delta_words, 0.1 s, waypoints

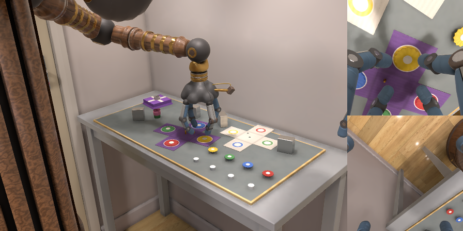R 424 356 620, 0 100 0, -65 0 76, 195, tips 0 -110 179, 109 0 179, 0 109 179, -109 0 179. L 63 539 1168, 0 100 0, 50 0 -87, 62, tips 0 41 179, 41 0 179, 0 -41 179, -40 0 179. Camera 598, -3 39 92, 100 7 0

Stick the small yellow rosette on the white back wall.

R away 1 tipaway 0i500500500r500500500 L right 30 down 1 near 105 tipaway 0 close 1t500499500i500500500m500500500r500500500
